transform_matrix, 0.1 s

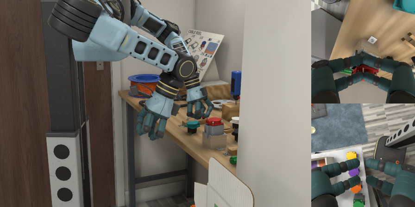R 202 -374 196, -43 -10 -90, -23 97 0, 9, tips 19 -13 109, 19 12 109, -19 13 109, -19 -13 109. L 396 87 96, 30 -21 -93, 56 83 -1, 0, tips 19 6 109, 19 -7 108, -19 -7 109, -19 7 109. Base. Camera 293 -1351 575, -6 96 -28, 100 6 -1
right matrix: -0.875 -0.230 -0.427 0.202 -0.206 0.973 -0.102 -0.374 0.439 -0.001 -0.899 0.196; gripper: 0.009; thumb: 0.019 -0.013 0.109; index: 0.019 0.012 0.109; middle: -0.019 0.013 0.109; ring: -0.019 -0.013 0.109
left matrix: -0.773 0.558 0.303 0.396 0.516 0.830 -0.213 0.087 -0.370 -0.008 -0.929 0.096; gripper: 0.000; thumb: 0.019 0.006 0.109; index: 0.019 -0.007 0.108; middle: -0.019 -0.007 0.109; ring: -0.019 0.007 0.109
base: 0.000 0.000 0.000

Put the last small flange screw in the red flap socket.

right matrix: -0.875 -0.230 -0.427 0.202 -0.206 0.973 -0.101 -0.374 0.439 -0.001 -0.899 0.196; index: 0.019 0.013 0.109
left matrix: -0.773 0.558 0.302 0.395 0.516 0.830 -0.213 0.087 -0.370 -0.009 -0.929 0.098; thumb: 0.019 0.005 0.109; index: 0.019 -0.006 0.107; middle: -0.019 -0.004 0.107; ring: -0.019 0.004 0.107
